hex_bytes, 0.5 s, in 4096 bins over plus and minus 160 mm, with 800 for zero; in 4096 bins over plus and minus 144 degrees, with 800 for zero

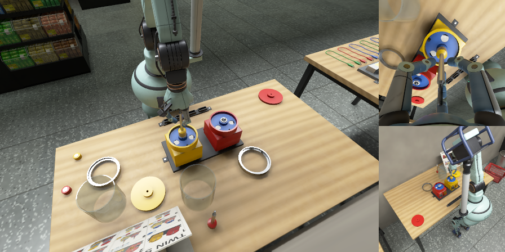R -46 496 458, 2 100 0, -50 1 87, 27, tips 0 -22 146, 19 10 146, -17 11 146. Base. Camera 718, -2 76 65, 100 3 0

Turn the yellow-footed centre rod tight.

8117FC81A7EC7A6695BDC8007C680C83282B8017D081A800800800800
